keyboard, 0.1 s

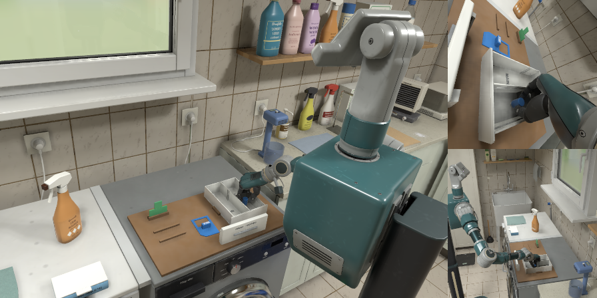R 161 842 1109, -7 97 21, -100 -8 4, 7, tips 15 31 124, 16 62 126, 7 45 63, -10 42 56, -22 41 51. Camera 896, 4 49 87, 100 -9 0

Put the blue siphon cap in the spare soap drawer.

> f2 x7
